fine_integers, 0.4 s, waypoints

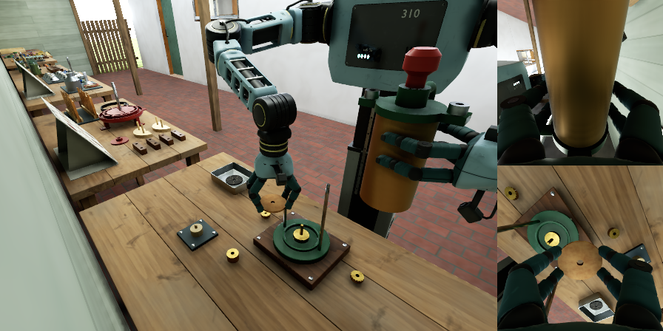R 461 -100 175, 1 0 -100, 72 -70 1, 50, tips 19 -33 131, 19 33 131, -19 33 131, -19 -33 131. L 434 125 382, -17 -99 0, 99 -17 0, 76, tips 19 46 131, 19 -46 131, -19 -46 131, -19 46 131. Base. Camera 871 176 566, -66 -56 -51, -63 78 -4
46130,-10035,17487,28900,12204,80,4963,1909,-3283,13052,1857,3300,13115,-1857,3321,13095,-1857,-3303,13083,43406,12524,38236,13369,11227,-13317,7598,1910,4580,13078,1857,-4638,13126,-1857,-4634,13116,-1857,4590,13119,0,0,0

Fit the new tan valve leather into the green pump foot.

40644,-4824,13487,28944,12216,-14,3471,1884,-2546,12935,1857,1932,12860,-1857,2086,12858,-1857,-2168,12861,43267,12436,38748,13422,11319,-13253,6103,1858,753,12301,1857,1033,11224,-1857,1066,11217,-1857,-1143,11210,4,-32,-6
